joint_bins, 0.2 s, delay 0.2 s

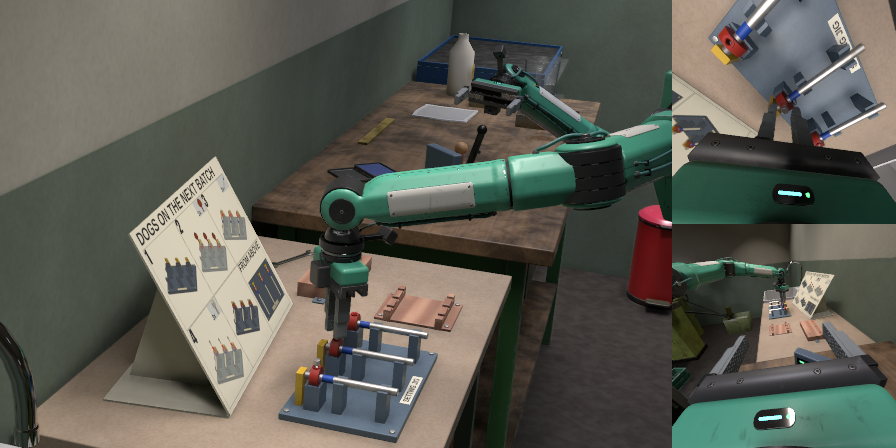R joints 48 23 -32 93 -62 71 -58, 591 -9 296, -19 98 -7, 98 19 7, 110. L joints -8 93 -7 63 -80 77 -149, 409 839 98, 1 0 -100, -86 52 0, 21. Torso joints 655. Base. Camera -426 2154 812, 51 -79 -33, -83 -56 6

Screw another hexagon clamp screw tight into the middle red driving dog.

128 128 128 128 128 128 128 255 128 133 119 129 136 122 211 50 128 128 128 128
